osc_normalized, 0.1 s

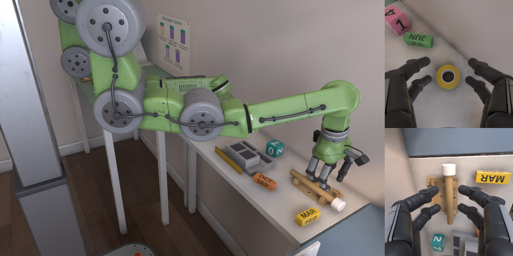R 552 -416 93, 21 0 -98, -98 0 -21, 31, tips 18 -24 146, 18 23 146, -18 23 146, -18 -23 146. L 620 160 46, 50 52 -70, 71 -70 -1, 63, tips 18 39 146, 18 -39 147, -18 -39 147, -18 39 146. Base. Camera -67 -750 586, 44 75 -49, 87 -50 1

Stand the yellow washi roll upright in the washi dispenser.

[0.000, 0.000, 0.000, 0.000, 0.000, 0.000, 0.50, 0.000, 0.000, 0.000, 0.000, 0.000, 0.000, 0.000, 0.000, 0.000, 0.000, 0.000, 0.000, 0.011, 0.009, -0.035, 0.000, 0.000, 0.000, 0.00, 0.000, 0.000, 0.000, 0.000, 0.000, 0.000, 0.000, 0.000, 0.000, 0.000, 0.000, 0.000, 0.000, 0.000, 0.000]
